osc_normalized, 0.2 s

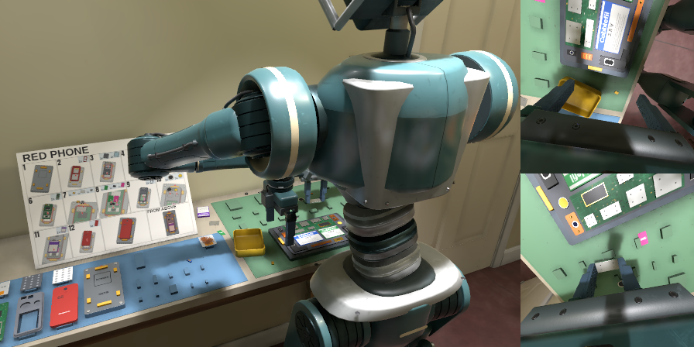R 424 -101 48, 0 0 -100, 16 99 0, 37. L 265 94 81, -1 0 -100, -100 0 1, 110. Base. Camera -518 461 656, 84 -34 -44, -37 -93 0

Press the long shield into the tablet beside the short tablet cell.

[-0.231, 0.056, -0.006, 0.002, -0.011, 0.128, 0.97, 0.000, 0.000, 0.000, 0.000, 0.000, 0.000, -1.00, 0.000, 0.000, 0.000]
